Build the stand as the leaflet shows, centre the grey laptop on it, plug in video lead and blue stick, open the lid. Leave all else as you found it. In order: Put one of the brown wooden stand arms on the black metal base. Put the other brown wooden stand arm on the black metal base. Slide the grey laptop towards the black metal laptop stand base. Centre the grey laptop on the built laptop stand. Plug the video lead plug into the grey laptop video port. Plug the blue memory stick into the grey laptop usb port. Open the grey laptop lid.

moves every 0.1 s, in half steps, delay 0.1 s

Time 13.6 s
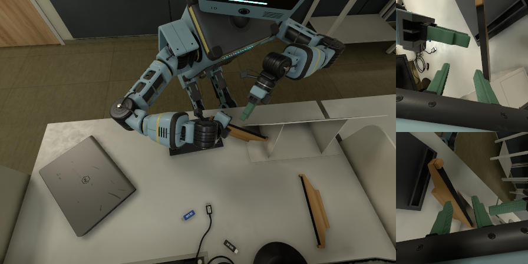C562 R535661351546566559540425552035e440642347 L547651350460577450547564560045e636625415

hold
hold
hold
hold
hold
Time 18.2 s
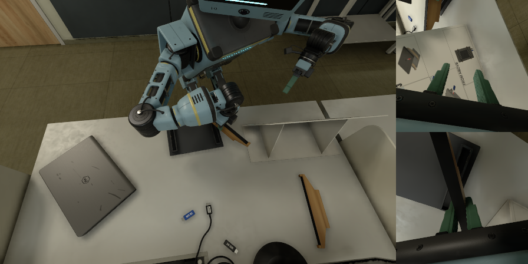C562 R532678356499600501569500572015e459638338 L596651384460576449547564560045e671631465

R469500519499550498500
R469500519499548498500e465490513
R470500516500548500500
R475508513500540500500
R481514511500530500500
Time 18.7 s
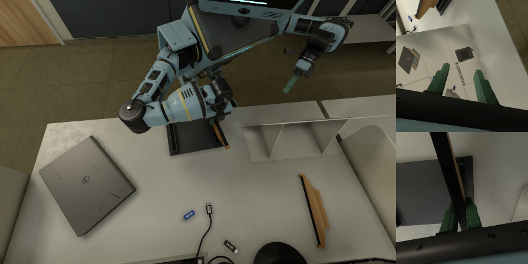C562 R524678361500600500594500534015e450637341 L596651384460576449547564560045e671631465

R490510507500516500500
hold
hold
hold
R503500498497500500500
R509502496494502499500
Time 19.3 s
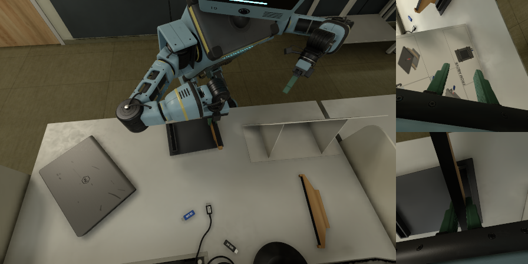C562 R521680362500600500598500520015e447638342 L596651384460576449547564560045e671631465

R511504495493502500500
R511504495493500500500
R511502495492500499500
R509504496
R504508499
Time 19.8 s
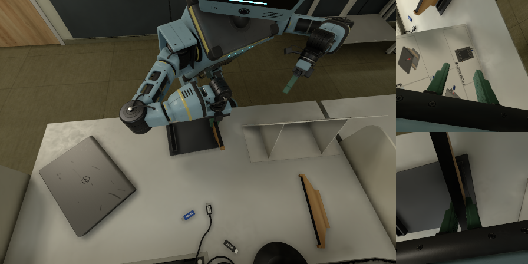C562 R524681361500600494598501519015e451638341 L596651384460576449547564560045e671631465

R500510500
R500510500
R500512500
R500510503
R498508504
